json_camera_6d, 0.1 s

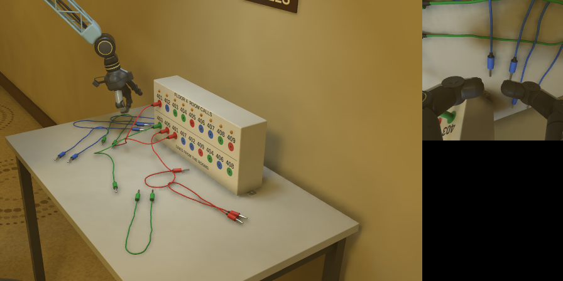R -342 -130 2081, 25 86 44, 8 -47 88, 21, tips 0 -23 158, 30 125 157, 0 21 160, -30 125 157. Base. Camera 888, 3 -90 -43
{"arm": {"position": [-0.342, -0.130, 2.081], "rotation": [-0.966, 0.183, 0.181, 0.076, -0.471, 0.879], "gripper": 0.021, "thumb": [0.000, -0.023, 0.158], "index": [0.030, 0.125, 0.157], "middle": [0.000, 0.021, 0.160], "ring": [-0.030, 0.125, 0.157]}, "base": [0.000, 0.000, 0.000]}

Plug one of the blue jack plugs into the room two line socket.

{"arm": {"position": [-0.336, -0.118, 2.093], "rotation": [-0.965, 0.180, 0.191, 0.084, -0.477, 0.875], "gripper": 0.021, "thumb": [0.000, -0.023, 0.158], "index": [0.030, 0.125, 0.157], "middle": [0.000, 0.021, 0.160], "ring": [-0.030, 0.125, 0.157]}, "base": [0.000, 0.000, 0.000]}
